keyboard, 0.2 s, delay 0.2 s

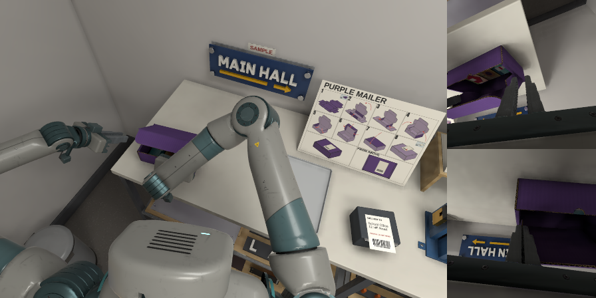R -113 822 614, 27 50 82, -94 -5 34, 2. L -372 786 655, 37 71 59, -81 -6 58, 16. Base. Camera 924, 1 79 61, 100 -1 0

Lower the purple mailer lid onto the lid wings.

R> x2 L> d8 r18 w5 k6 e12 j7
